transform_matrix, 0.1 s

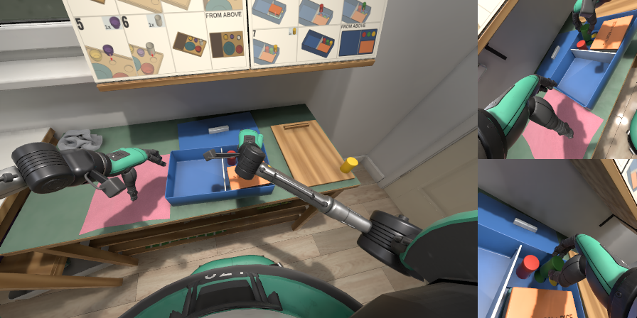R 498 -90 91, 33 -6 -94, 92 -21 33, 28, tips 15 24 124, 24 65 125, 6 69 125, -10 43 56, -22 42 50. L 383 202 143, 0 0 -100, -87 50 0, 96, tips 15 12 123, 21 -106 124, 4 -106 125, -13 -107 122, -28 -104 102. Base. Head -8 49. Camera 113 -11 567, 58 -9 -81, -14 -99 1
right matrix: 0.216 0.920 0.328 0.498 0.976 -0.210 -0.056 -0.090 0.017 0.332 -0.943 0.091; gripper: 0.028; thumb: 0.015 0.024 0.124; index: 0.024 0.065 0.125; middle: 0.006 0.069 0.125; ring: -0.010 0.043 0.056; little: -0.022 0.042 0.050
left matrix: -0.499 -0.867 -0.001 0.383 -0.867 0.499 0.002 0.202 -0.002 0.002 -1.000 0.143; gripper: 0.096; thumb: 0.015 0.012 0.123; index: 0.021 -0.106 0.124; middle: 0.004 -0.106 0.125; ring: -0.013 -0.107 0.122; little: -0.028 -0.104 0.102
base: 0.000 0.000 0.000
head: -0.140 0.856

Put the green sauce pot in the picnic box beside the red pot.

right matrix: 0.216 0.923 0.320 0.498 0.976 -0.209 -0.059 -0.089 0.012 0.325 -0.946 0.089; gripper: 0.013; thumb: 0.017 0.051 0.115; index: 0.021 0.054 0.121; middle: 0.006 0.055 0.120; ring: -0.010 0.044 0.056
left matrix: -0.499 -0.867 -0.001 0.383 -0.867 0.499 0.002 0.202 -0.002 0.002 -1.000 0.144
head: -0.142 0.853
